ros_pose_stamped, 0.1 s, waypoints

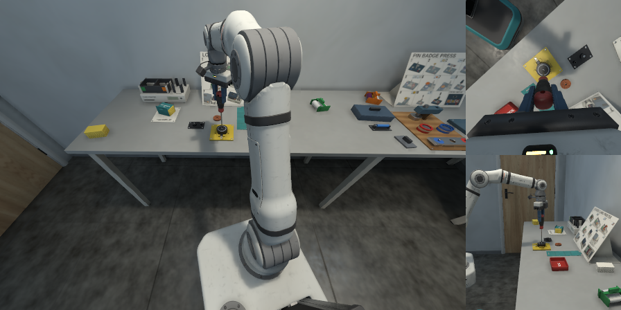R 620 -8 203, 2 -1 -100, 77 63 2, 31. Base. Camera -4 127 567, 62 -19 -76, -30 -95 0
pose: {position: {x: 0.6204, y: -0.0081, z: 0.2032}, orientation: {x: 0.429, y: 0.903, z: 0.003, w: 0.012}}
gripper: {position: 0.0312}
base: {forward: 0.0000, left: 0.0000, turn_left: 0.000}

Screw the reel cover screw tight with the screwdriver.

pose: {position: {x: 0.6209, y: -0.0095, z: 0.1989}, orientation: {x: 0.800, y: 0.599, z: 0.009, w: 0.007}}
gripper: {position: 0.0002}
base: {forward: 0.0002, left: 0.0000, turn_left: 0.000}
